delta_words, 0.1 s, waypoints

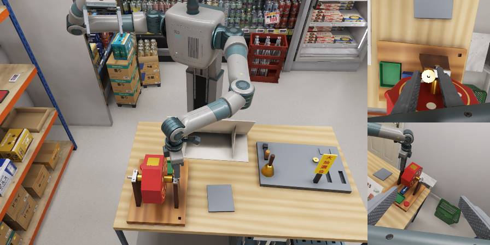R -362 605 1140, 18 51 -84, -93 -20 -32, 128. L -60 995 677, -1 100 0, 18 0 -98, 35. Base. Camera 1216, -2 72 69, 100 3 0

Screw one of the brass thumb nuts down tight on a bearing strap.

R left 1 tipaway 0 L left 1 up 1 tipaway 0 close 16 B500500500
